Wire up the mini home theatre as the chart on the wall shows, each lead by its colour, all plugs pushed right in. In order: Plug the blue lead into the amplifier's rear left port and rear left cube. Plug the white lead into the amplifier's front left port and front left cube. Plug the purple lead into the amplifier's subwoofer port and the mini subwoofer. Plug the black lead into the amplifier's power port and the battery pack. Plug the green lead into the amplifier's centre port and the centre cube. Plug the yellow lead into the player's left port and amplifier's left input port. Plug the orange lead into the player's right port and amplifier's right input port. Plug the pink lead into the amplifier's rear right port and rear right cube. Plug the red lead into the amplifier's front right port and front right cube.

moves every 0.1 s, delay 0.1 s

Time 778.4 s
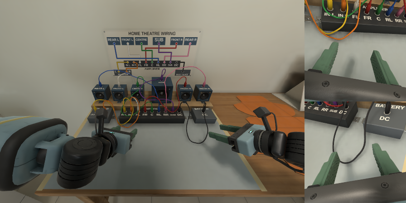C536 R562589321456556570585501553060e646547233 L476588322520556580597499476060e390539281 E500537

R500500500
hold
hold
hold
hold
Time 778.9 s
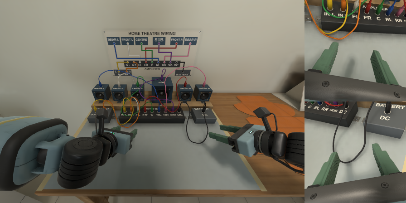C536 R562589320456556570585501553060e646547233 L476588322520557580597499476060e391539282 E500537

hold
hold
hold
hold
hold
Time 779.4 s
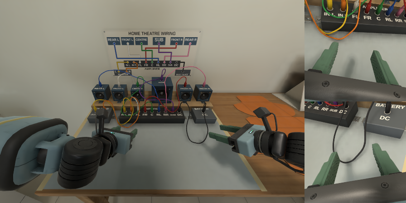C536 R562589320456556570585501553060e646547233 L476588322520557580597499476060e391539282 E500537

done
